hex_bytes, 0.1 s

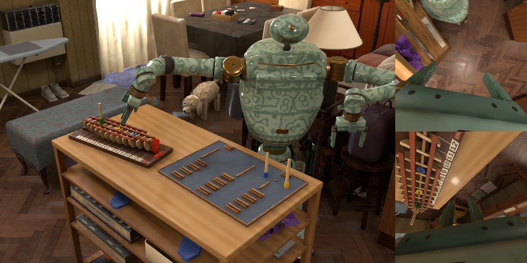R -314 799 1632, -48 88 -5, 11 0 -99, 31. L 632 920 1626, 0 100 0, 100 0 0, 110. Base. Camera 1016, 0 47 88, 100 1 0

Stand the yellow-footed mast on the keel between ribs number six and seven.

8BE8E57B87CE80A77CB75800800800800800800000800800800
